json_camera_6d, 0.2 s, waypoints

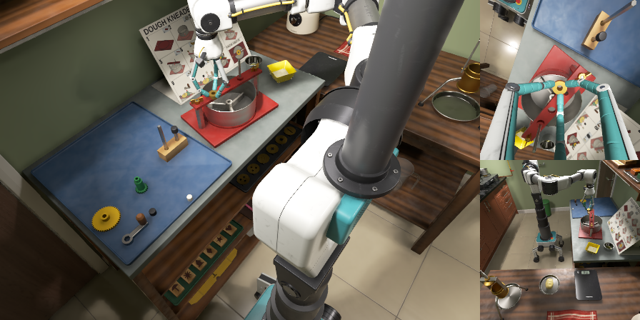R -87 -219 1049, 2 62 78, -74 -52 43, 24, tips 0 -18 198, 15 9 199, -16 10 198. Base. Camera 1677, -5 -63 -78
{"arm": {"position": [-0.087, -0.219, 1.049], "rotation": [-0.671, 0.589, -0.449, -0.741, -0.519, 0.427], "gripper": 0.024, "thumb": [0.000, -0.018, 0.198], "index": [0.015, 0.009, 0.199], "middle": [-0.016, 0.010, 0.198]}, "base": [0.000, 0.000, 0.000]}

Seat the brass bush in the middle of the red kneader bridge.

{"arm": {"position": [-0.045, -0.302, 1.093], "rotation": [-0.681, 0.587, -0.438, -0.730, -0.505, 0.460], "gripper": 0.009, "thumb": [0.000, 0.006, 0.189], "index": [-0.015, -0.012, 0.183], "middle": [0.014, -0.011, 0.183]}, "base": [0.000, 0.000, 0.000]}
